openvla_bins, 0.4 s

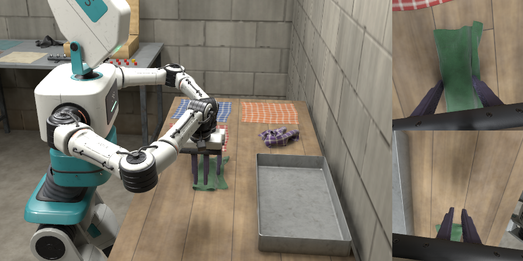R 15 157 1493, 2 83 56, -99 -4 10, 20. L 41 150 1766, 0 91 41, 99 4 -10, 76. Base. Camera 876, 0 -91 -41

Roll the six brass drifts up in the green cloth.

128 128 128 128 128 128 40 128 128 128 128 128 129 135 128 128 128
